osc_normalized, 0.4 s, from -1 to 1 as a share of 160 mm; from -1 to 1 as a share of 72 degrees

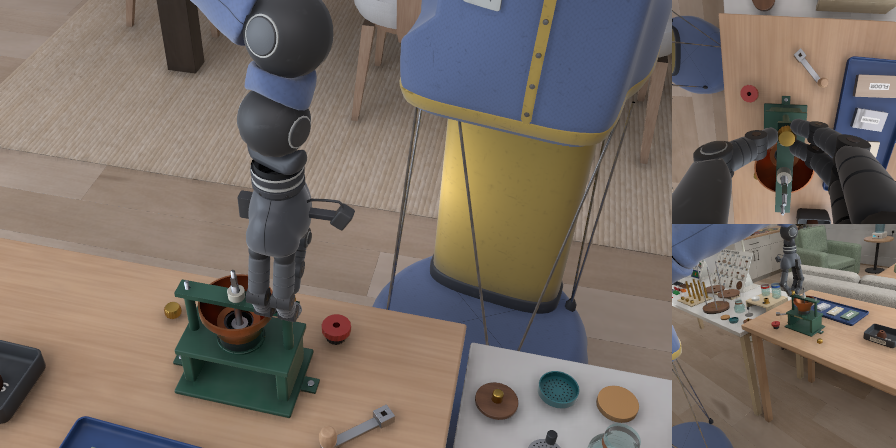R 724 -122 182, 0 0 -100, 99 16 0, 14, tips 0 -19 176, 15 18 178, -15 18 178. Camera 1332 227 925, -68 -31 -67, -41 91 0

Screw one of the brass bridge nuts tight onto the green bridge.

[-0.001, -0.001, 0.011, 0.001, 0.000, 0.042, 0.72, 0.000, -0.048, 0.008, 0.000, 0.040, 0.007, 0.000, 0.047, 0.008]
